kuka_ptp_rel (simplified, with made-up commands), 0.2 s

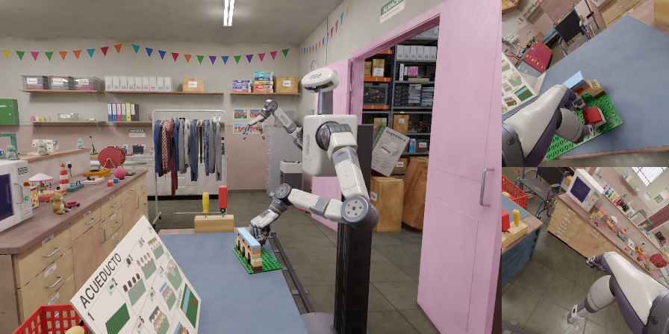R joints -44 73 89 122 92 -98 15, 339 -477 452, 0 0 -100, 100 0 0, 96, tips 15 -12 123, 21 106 124, 4 106 125, -13 107 122, -28 104 102. L joints -3 48 -40 133 -5 -80 74, 375 221 57, 4 -2 -100, -96 -28 -4, 15, tips 14 -27 124, 15 -67 125, 6 -45 62, -10 -43 56, -22 -42 51. Torso joints 799. Base. Camera 491 1399 522, -7 -99 -13, -100 7 0

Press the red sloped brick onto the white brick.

R: PTP_REL {A1 -0.11, A2 0.02, A3 -0.23, A4 0.04, A5 -0.14, A6 0.25, A7 0.04}
L: PTP_REL {A1 0.43, A2 0.20, A3 -1.01, A4 -1.00, A5 -0.31, A6 0.82, A7 0.83}
L: GRIP(0.5)
SET_torso({t1 1.0})
